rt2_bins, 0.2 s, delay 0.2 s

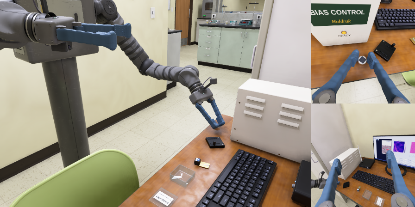R 615 -141 1177, 81 58 -7, 58 -81 -4, 124. L 661 322 781, 74 -16 -66, -22 -98 0, 24. Camera 998 -458 1232, -60 69 -40, 75 66 0

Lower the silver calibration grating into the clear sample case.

0 128 128 128 128 128 128 0 133 92 130 128 127 113 216
